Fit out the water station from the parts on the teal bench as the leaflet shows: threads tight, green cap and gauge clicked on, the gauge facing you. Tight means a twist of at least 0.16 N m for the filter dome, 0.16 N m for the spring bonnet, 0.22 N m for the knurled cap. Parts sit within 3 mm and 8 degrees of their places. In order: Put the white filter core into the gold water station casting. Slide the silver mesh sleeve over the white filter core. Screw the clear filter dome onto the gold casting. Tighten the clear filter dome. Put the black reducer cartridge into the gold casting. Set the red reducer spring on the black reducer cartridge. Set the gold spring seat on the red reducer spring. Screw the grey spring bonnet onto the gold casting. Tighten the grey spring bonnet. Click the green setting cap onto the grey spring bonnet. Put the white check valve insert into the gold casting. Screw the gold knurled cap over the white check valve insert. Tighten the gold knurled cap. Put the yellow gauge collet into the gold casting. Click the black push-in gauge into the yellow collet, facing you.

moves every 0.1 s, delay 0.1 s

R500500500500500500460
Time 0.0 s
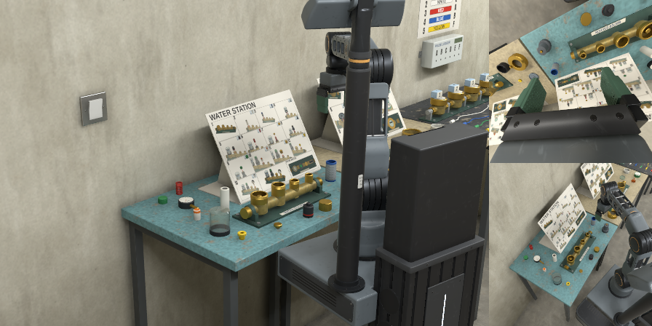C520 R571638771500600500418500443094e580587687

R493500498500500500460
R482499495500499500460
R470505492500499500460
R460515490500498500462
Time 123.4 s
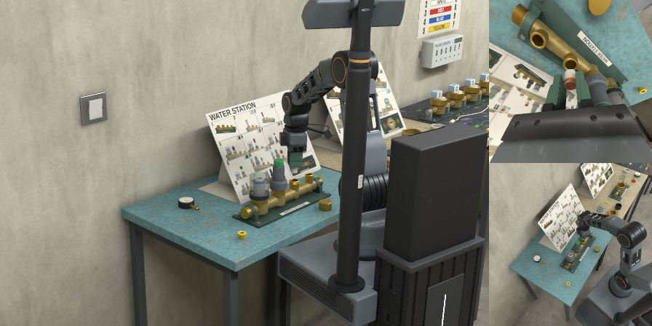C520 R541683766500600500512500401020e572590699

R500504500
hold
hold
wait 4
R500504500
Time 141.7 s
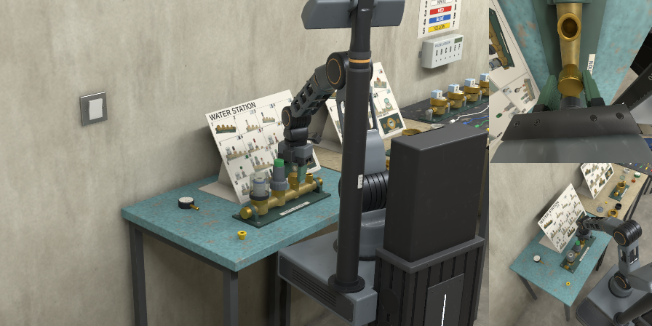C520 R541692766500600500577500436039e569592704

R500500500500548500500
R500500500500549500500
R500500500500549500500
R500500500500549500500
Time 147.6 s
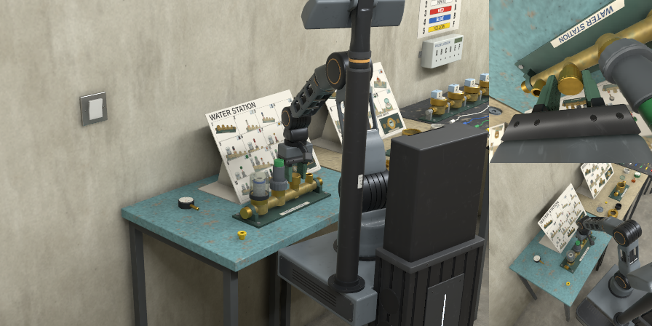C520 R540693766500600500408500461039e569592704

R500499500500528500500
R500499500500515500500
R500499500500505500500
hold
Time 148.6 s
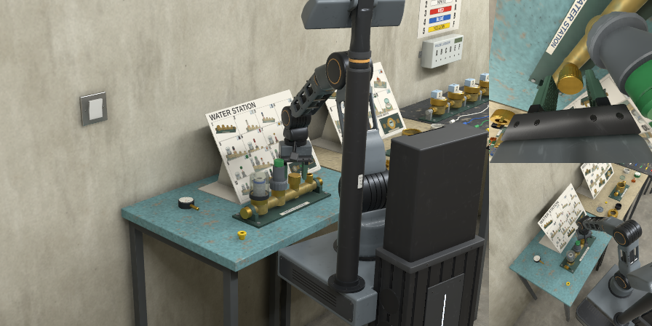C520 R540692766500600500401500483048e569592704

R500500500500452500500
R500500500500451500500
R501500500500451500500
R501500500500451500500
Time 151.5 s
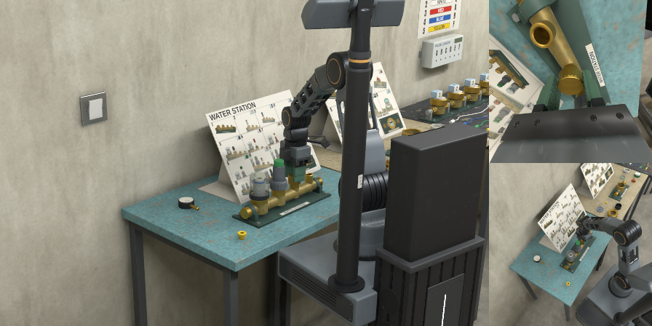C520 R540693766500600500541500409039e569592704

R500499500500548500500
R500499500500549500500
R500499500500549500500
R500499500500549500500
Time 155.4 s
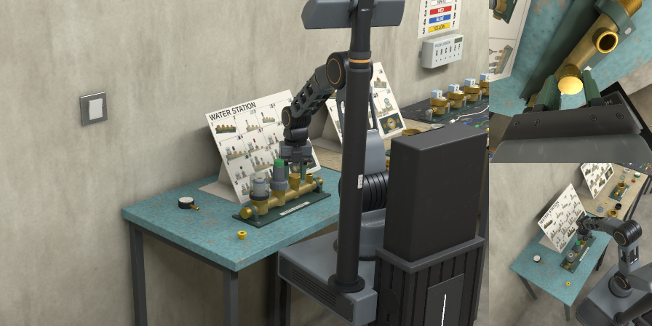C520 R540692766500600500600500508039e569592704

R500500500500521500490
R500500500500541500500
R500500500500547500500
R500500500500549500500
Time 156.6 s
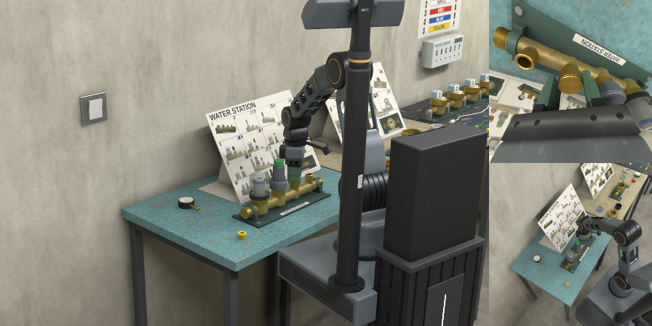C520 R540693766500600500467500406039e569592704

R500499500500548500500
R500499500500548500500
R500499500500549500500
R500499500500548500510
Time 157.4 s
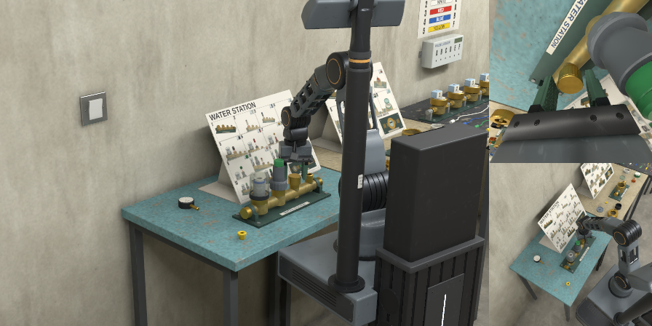C520 R540692766500600500400500494048e569592704

hold
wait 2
R500500500500479500500
R500500500500459500500
R500500500500451500500
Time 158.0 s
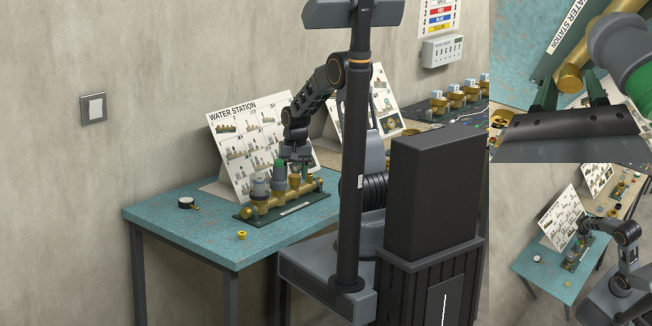C520 R540692766500600500403500474048e569592704

R500500500500451500500
R500500500500451500500
R500500500500451500500
R500500500500451500500
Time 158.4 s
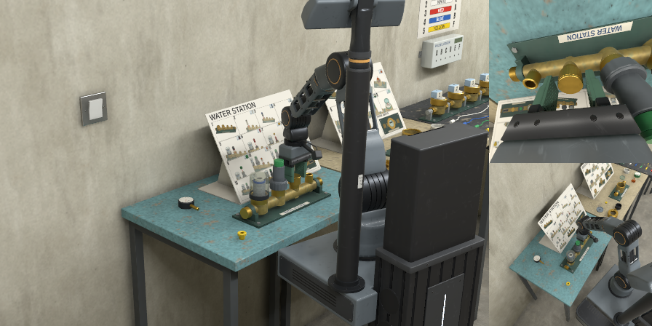C520 R540692766500600500439500421048e569592704

R500500500500452500500
R500500500500451500500
R500500500500451500500
R500500500500451500500
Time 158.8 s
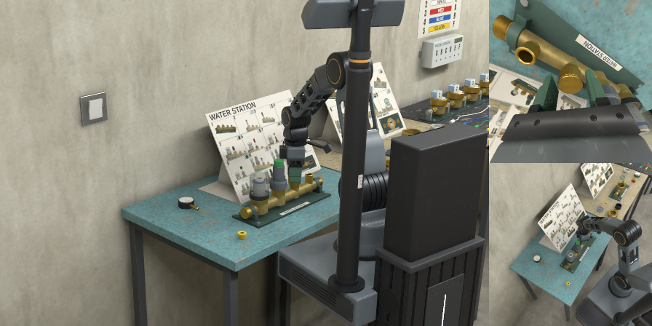C520 R540692766500600500509500400048e569592704

R501500500500451500500
R501500500500452500500
R500500500500451500500
R500499500500450500500
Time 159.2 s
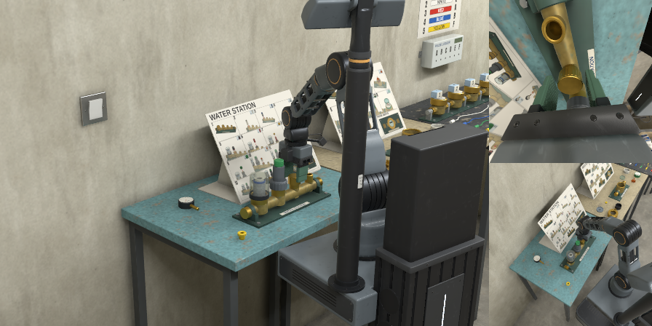C520 R541692766500600500574500432048e569592704

R500499500500453500460
R500500500500461500460
R500500500500472500460
R500500500500484500460
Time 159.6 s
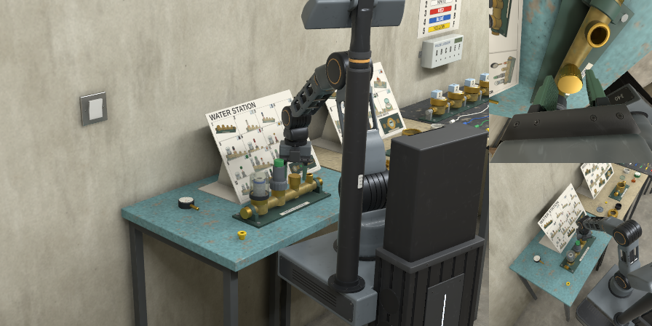C520 R541692766500600500600500495045e569592704

R500500500500495500490
R500500500500500500490
R500500500500500500490
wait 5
R500500500500522500500
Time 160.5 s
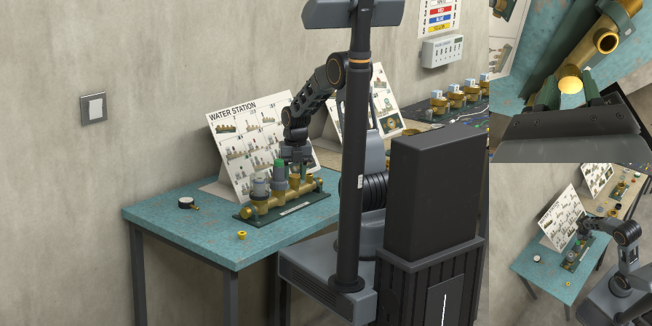C520 R540692766500600500600500510039e569592704

R500500500500543500500
R500500500500549500500
R500500500500548500500
R500500500500550500500
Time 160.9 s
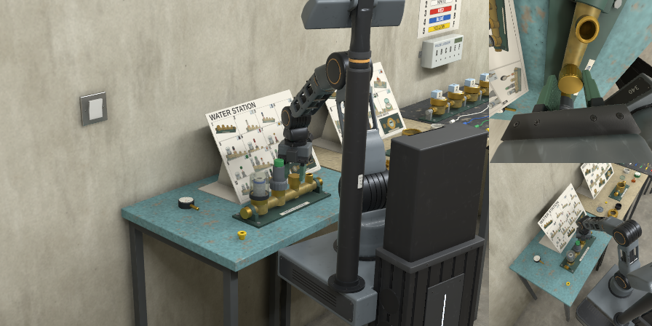C520 R540692766500600500592500460039e569592704

R500500500500550500500
R500500500500549500500
R500500500500549500500
R500500500500550500500
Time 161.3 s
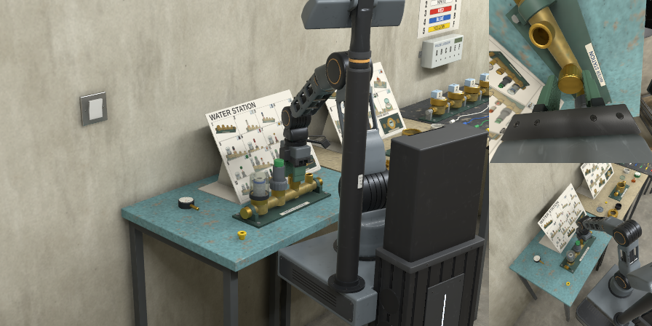C520 R540692766500600500539500408039e569592704

R500499500500549500500
R500499500500549500500
R500499500500548500500
R500499500500542500500
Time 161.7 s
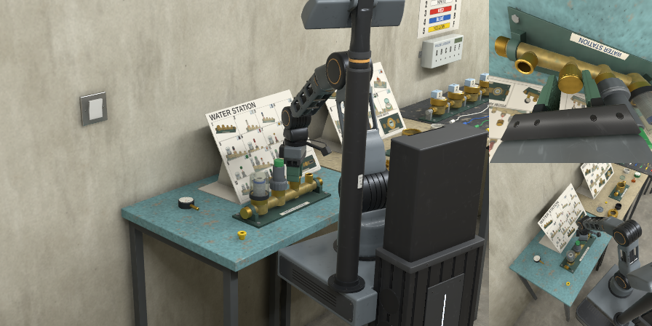C520 R540693766500600500466500406039e569592704

R500499500500536500500
R500499500500528500500
R500499500500520500500
R500500500500512500500
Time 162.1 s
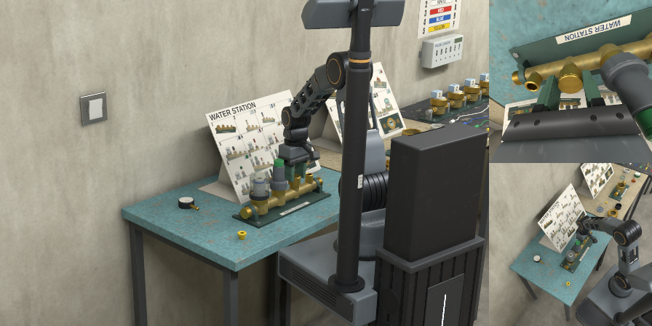C520 R540692766500600500423500436040e569592704

hold
hold
hold
hold
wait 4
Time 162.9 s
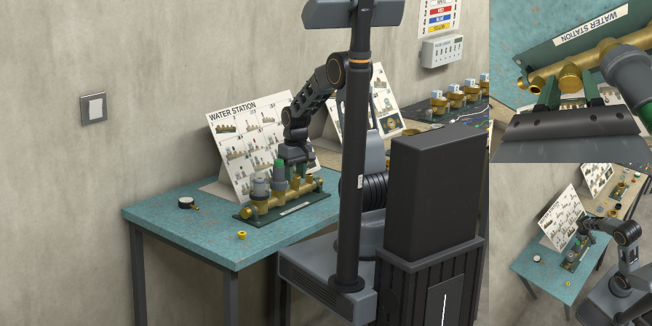C520 R540692766500600500417500444039e569592704

R500500500500519500500
R500500500500537500500
R500500500500532500500
R500500500500520500500
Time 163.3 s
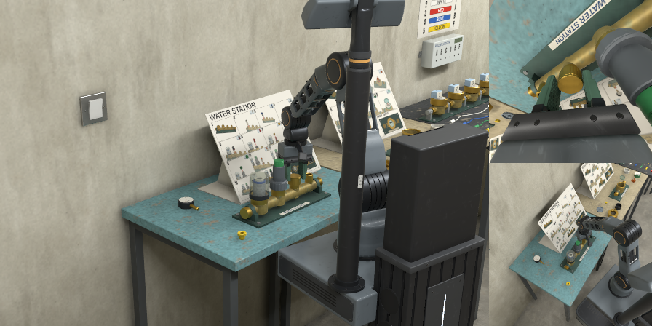C520 R540692766500600500404500473040e569592704

R500500500500510500500
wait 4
R500500500500501500510
hold
hold
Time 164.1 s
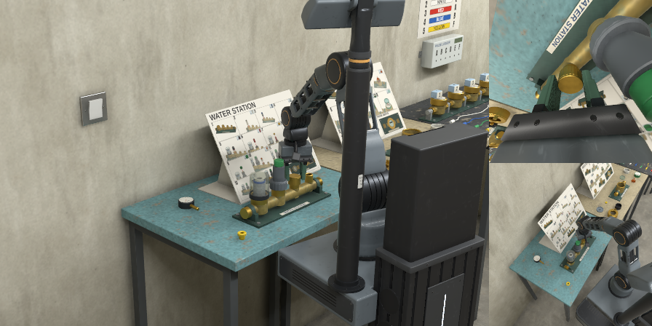C520 R540692766500600500401500485039e569592704

hold
hold
hold
hold
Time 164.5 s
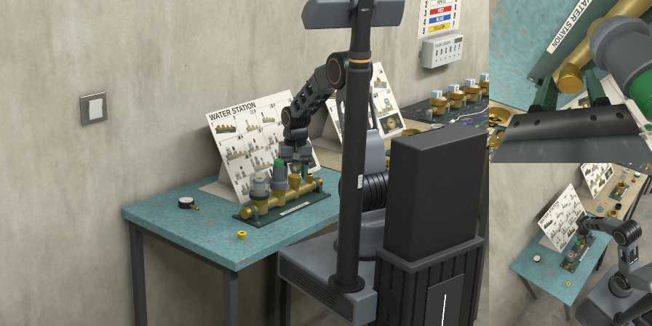C520 R540692766500600500401500486049e569592704

hold
R500499500500479500500
R500499500500458500500
R500500500500451500500
R500500500500450500500
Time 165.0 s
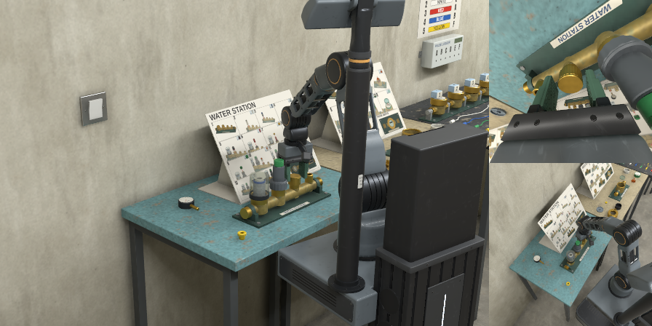C520 R540692766500600500414500448049e569592704

R500500500500450500500
R500500500500451500500
R500500500500451500500
R500500500500452500460
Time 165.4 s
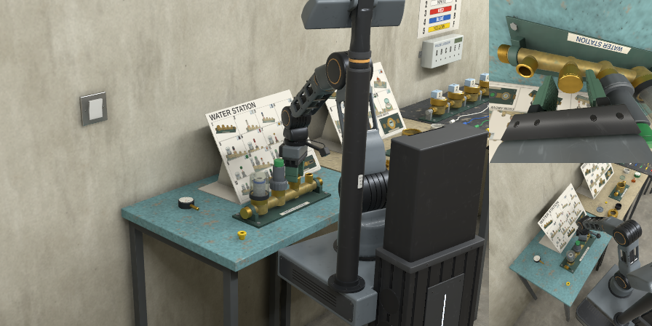C520 R540692766500600500473500404049e569592704

R500500500500461500460
R500500500500471500460
R500500500500484500460
R501500500500495500460
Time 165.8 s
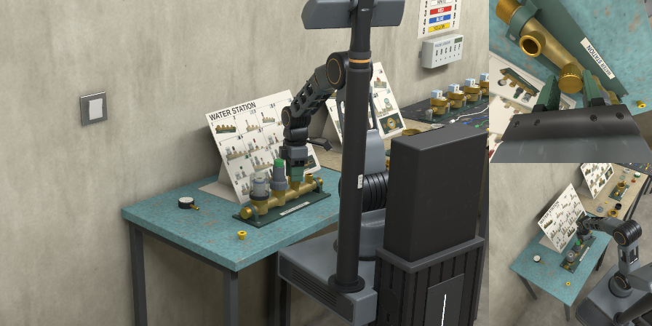C520 R540692766500600500526500403040e569592704

hold
hold
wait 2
R500500500500511500500
R500500500500521500500
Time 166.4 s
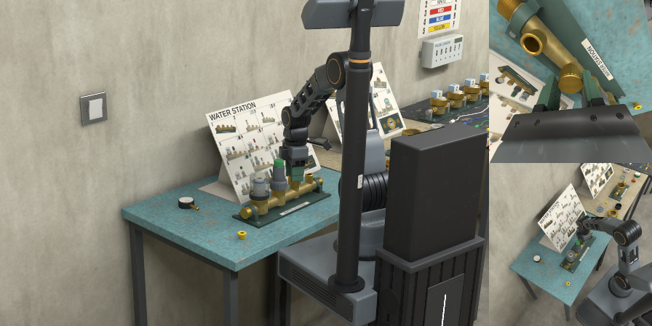C520 R540692766500600500527500404039e569592704

R500500500500521500500
R500500500500516500500
R500500500500510500500
R500500500500505500500
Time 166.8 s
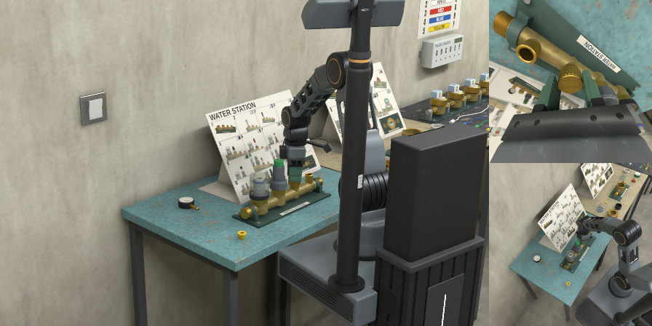C520 R540692766500600500502500400039e569592704

hold
hold
hold
R500500500500502500510
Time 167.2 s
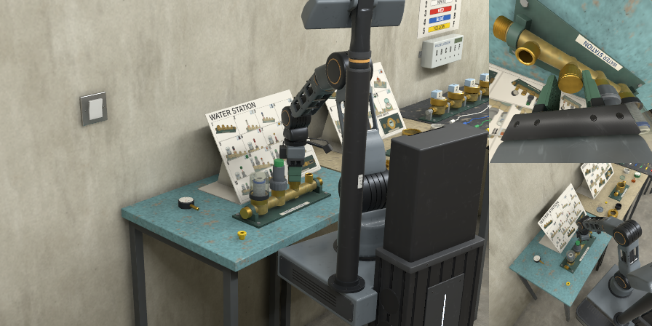C520 R540692766500600500499500400039e569592704

hold
R500500500500501500500
hold
hold
hold
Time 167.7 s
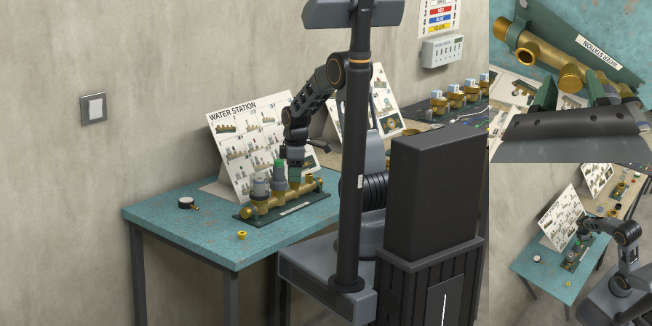C520 R540692766500600500498500400049e569592704

R501492499500501500500
R501479496
R500475483500504500493
R500481465500508500500
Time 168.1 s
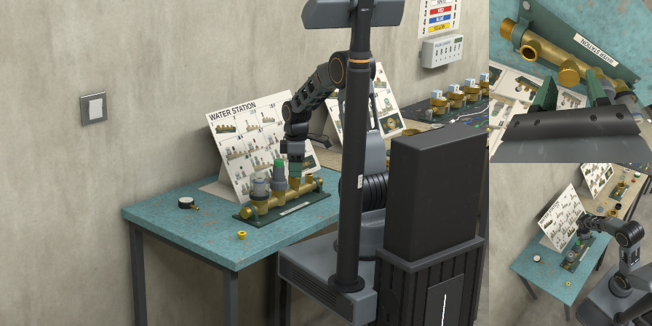C520 R541686764500600500496500400049e571591701

R501492453500511500500
R501502448500512500500
R497509448499513500500
R490512449499513500500
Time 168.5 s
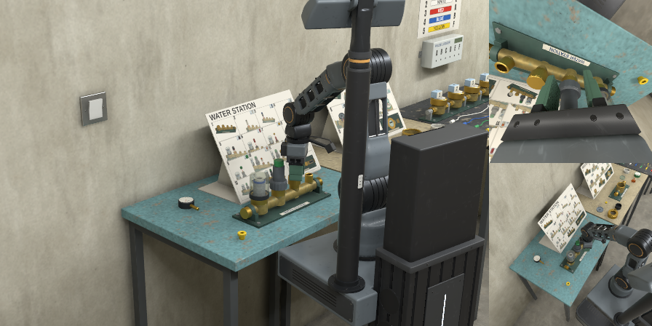C520 R541684743500600501479501402042e577587685

R482512452499513500500
R474512455499513500500
R467512459499512500500
R462511463499511500500
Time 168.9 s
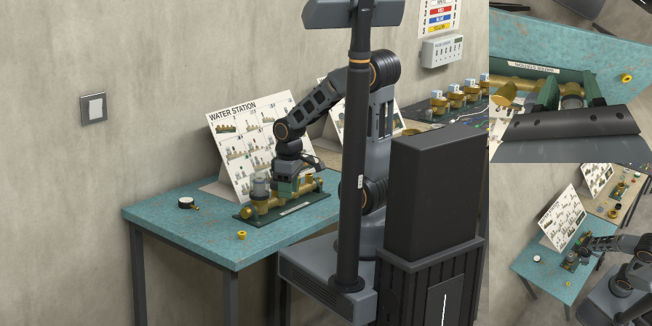C520 R530690721501600501458501409042e581587679

R458511466499511501500
R456512470499511501500
R455514472500510501500
R458517474500509500500
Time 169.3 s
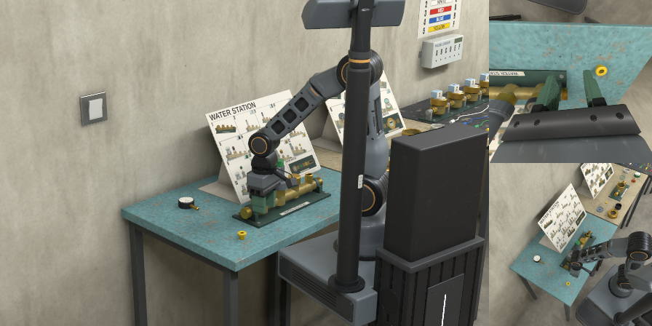C520 R513694709500600500445501416042e573587683

R466519479499507501500
R479519487499505501500
R489516493
R495511497
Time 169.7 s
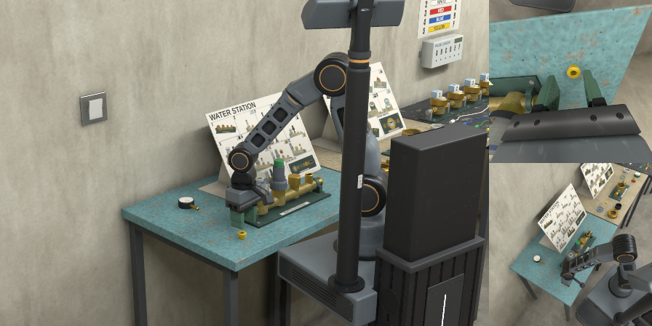C520 R501702701501600500438500422042e559590685

R498506499
R500502500
hold
hold
hold
